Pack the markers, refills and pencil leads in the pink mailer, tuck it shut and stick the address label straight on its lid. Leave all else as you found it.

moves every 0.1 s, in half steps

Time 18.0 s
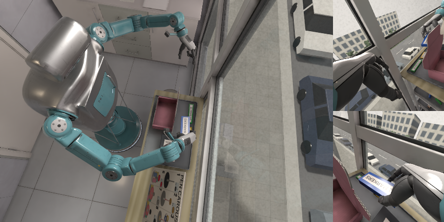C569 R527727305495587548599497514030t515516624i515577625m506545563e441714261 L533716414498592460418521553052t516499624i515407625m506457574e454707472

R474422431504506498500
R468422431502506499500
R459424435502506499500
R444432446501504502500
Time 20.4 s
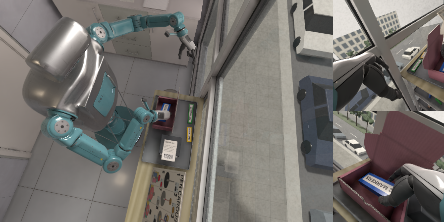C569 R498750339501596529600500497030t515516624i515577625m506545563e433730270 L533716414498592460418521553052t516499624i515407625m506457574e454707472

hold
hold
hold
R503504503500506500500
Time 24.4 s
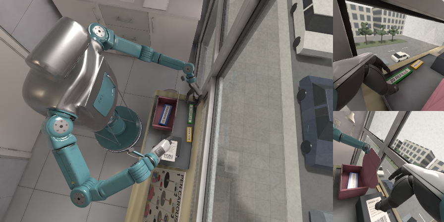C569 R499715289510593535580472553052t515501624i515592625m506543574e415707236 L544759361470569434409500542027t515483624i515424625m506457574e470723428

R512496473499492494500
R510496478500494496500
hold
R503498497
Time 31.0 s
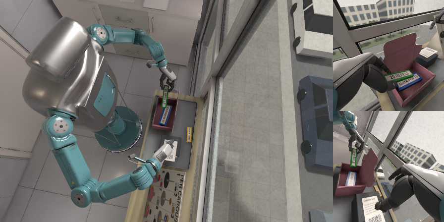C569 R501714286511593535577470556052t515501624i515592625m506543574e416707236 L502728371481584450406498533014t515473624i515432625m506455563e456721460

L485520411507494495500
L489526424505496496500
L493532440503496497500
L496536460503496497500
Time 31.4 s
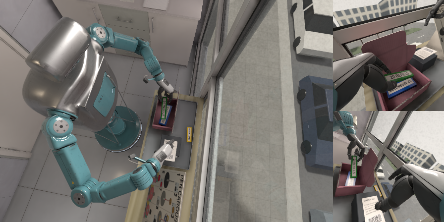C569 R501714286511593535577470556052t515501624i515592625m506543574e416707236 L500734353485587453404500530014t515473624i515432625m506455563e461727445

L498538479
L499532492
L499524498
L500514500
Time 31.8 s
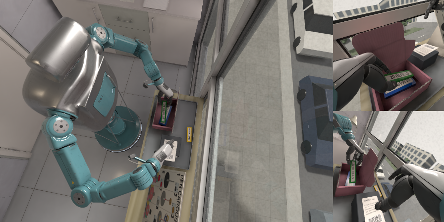C569 R501714286511593535577469556052t515501624i515592625m506543574e416707236 L499740351486588454404500529014t515473624i515432625m506455563e459730443

hold
L501500502502500499500
hold
hold
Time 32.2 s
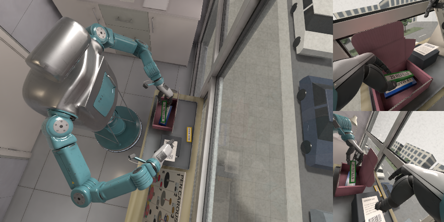C569 R501714286511593535577469556052t515501624i515592625m506543574e416707236 L500740352487588454404500529014t515473624i515432625m506455563e459730443

L501504497
L502510495
L503520492
L505530491
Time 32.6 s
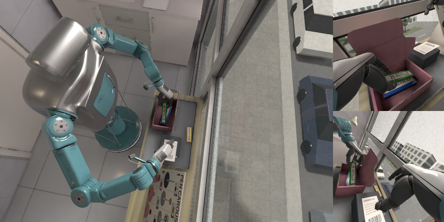C569 R501714286511593535577469556052t515501624i515592625m506543574e416707236 L500744351487588454404500529014t515473624i515432625m506455563e458730442

L506534498
L505534507t502491498
L505536511
L504536509
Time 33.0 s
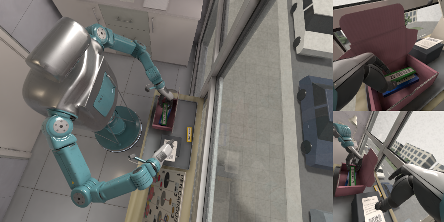C569 R501714286511593535577469556052t515501624i515592625m506543574e416707236 L501751352487588454404500529014t516473624i515432625m506455563e455732444

L503536507
L504536505
L503530501
L500522500t501493498i501508498
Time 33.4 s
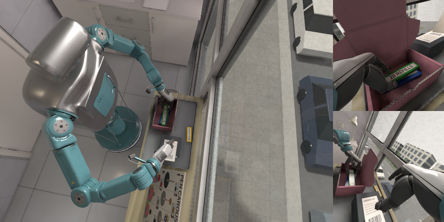C569 R501714286511593535577469556052t515501624i515592625m506543574e416707236 L502758352487588454404500529014t516473624i515433625m506455563e452734445

L499512498t500498500i500503500
L499508498t500501500i500499500
L500506500t500501500i500498500
L500506500t500502500i500498500
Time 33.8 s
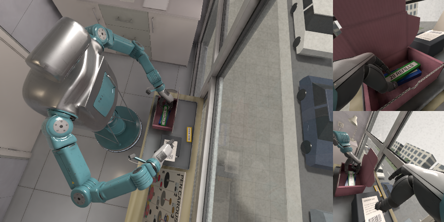C569 R501714286511593535577469556052t515501624i515592625m506543574e416707236 L502760352487588454404500529017t516475624i515431625m506455563e451735445

Lt500502500i500498500
Lt500504500i500496500m500500501
Lm500501505
Lt499503500m500502507
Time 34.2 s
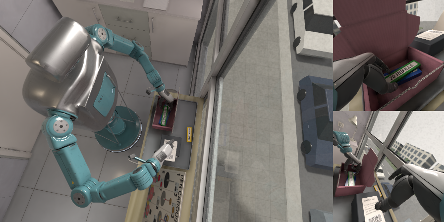C569 R501714286511593535577469556052t515501624i515592625m506543574e416707236 L502760352487588454404500529022t516479624i515427625m506456566e451735445

R503500501t500498500i500503500 L501496502m500501507
R509506505496496500500t500492500i500508500 L501482502m500500506
R518514512492494497500t500488499i500510499 L499466503500502500500
R528520518489492496500i501509498 L497448512501510497500e521474519
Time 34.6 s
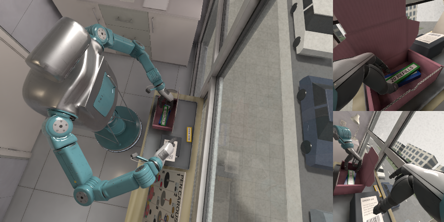C569 R503716287512594532575471559067t515491624i515602625m506543574e418708237 L501755353486588454405501530023t515480624i515426625m506457573e452734445

R534526522487488495500 L492434527503516492500t500503500i500497500m500500501e522462536
R547534532483482492500 L487428545503524488500t500508500i500492500
R559544540478478490500i500501500 L484430559502530484500t500513500i500487500
R567552545476476489500 L490434572501532482500t500517500i500484500
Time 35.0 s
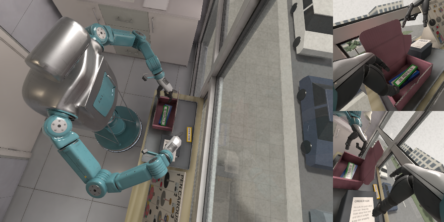C569 R514724294513597521564475572071t515488623i516606623m506543574e429709245 L499740363488590459412510547038t515490624i515416626m506457574e455725456

R570554546476474489500 L499438577502532484500
R566556546476474489500 L515440579502530484500t500507500
R563558545475474487500 L529444577501528482500
R559562544477472486500 L541448574501526482500
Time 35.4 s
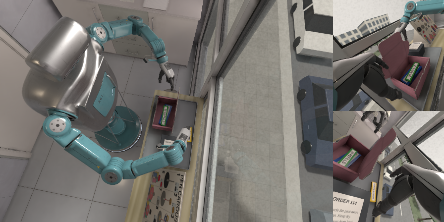C569 R529737303519598507547485587071t515488623i516606624m506543574e443709258 L503728380491592462426520565052t515500624i515407626m506457574e452710471

R553562542477472488500 L549452568502524484500
R543560538480472489500 L552458558501522487500
R533558531482474488500 L548464549499518487500
R524556525485478491500 L541470543500516489500
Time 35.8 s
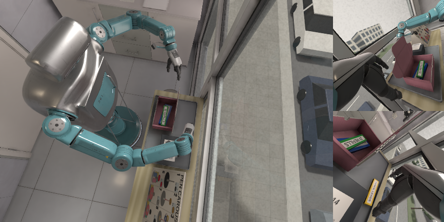C569 R537748310525597498529494595071t515488623i516606624m506543574e452707272 L513720391495593463438526574052t515500624i515407626m506457574e452704475

R516552517486482493500 L536476537500512491500
R509544511491488495500 L527482527501510493500
R502538506497494497500 L521486519500508496500
R500522500 L517488514500506496500
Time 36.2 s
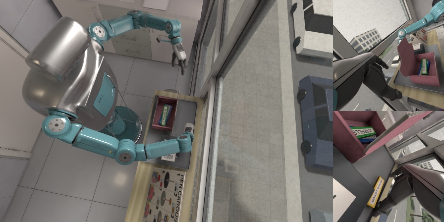C569 R539758312529596495520500598071t515488623i516606624m506543574e454708279 L519715398497593463446530579052t515500624i515407626m506457574e455702474

L515490513500504496500
L509494511
hold
hold
hold
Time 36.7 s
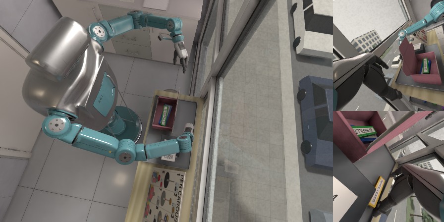C569 R539759312529596495520500598071t515488623i516606624m506543574e454708279 L521714400498593463447530579052t515500624i515407626m506457574e455702474

R499516498498494501500
R497530499499490503500
R498532501501492502500
R500528500
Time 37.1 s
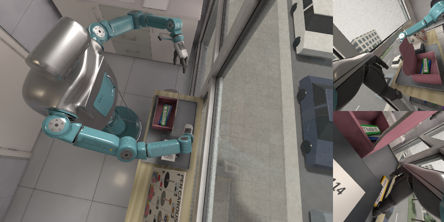C569 R539763312528596496515500599071t515488623i516606624m506543574e456707282 L521714400498593463447530579052t515500624i515407626m506457574e455702474

R499520498
R500512500t500506501i499498501
R500506500t500509501i499492501
R500504500i500490502
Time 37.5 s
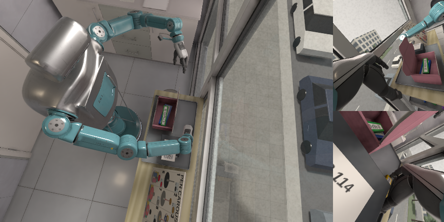C569 R539766312528596496515500599064t515493624i515602625m506543574e456707284 L521714399498593463447530579052t515500624i515407626m506457574e455702474

Rt500502500i500499500
Rt501508502i501498501
R502504499t501513503i501494502m500500497
Rt500516503i501490502
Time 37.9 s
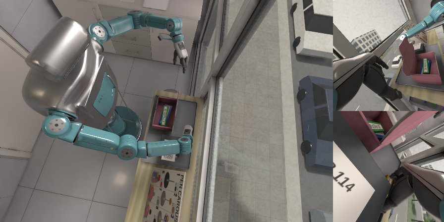C569 R539767312528596496515500599063t515494624i515600625m506544573e456707284 L521714399498593463447530579052t515500624i515407626m506457574e455702474

Rm500500497
Rt500513502m500500497
R498500501m500500497
R498488501m500500497
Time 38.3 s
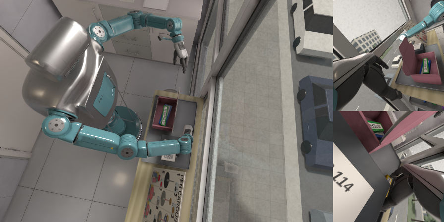C569 R539767312528596496515500599062t515495625i515600625m506544569e456707284 L521714399498593463447530579052t515500624i515407626m506457574e455702474

R498470496
R495448489i500488503m500500497
R489432479502500499500
R482418469m500500497e482488438
